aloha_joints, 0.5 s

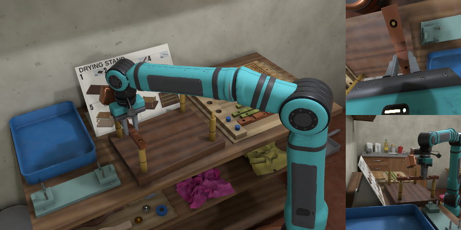R joints -37 4 94 0 83 35, 565 386 181, 0 0 -100, -4 100 0, 25. Base. Camera -347 675 975, 70 -35 -62, -48 -88 -4
[-0.653, 0.064, 1.632, 0.001, 1.448, 0.615, 0.23, 0.000, 0.000, 0.000]

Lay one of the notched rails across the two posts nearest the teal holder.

[-0.653, 0.064, 1.653, 0.000, 1.425, 0.615, 0.00, 0.000, 0.000, 0.000]
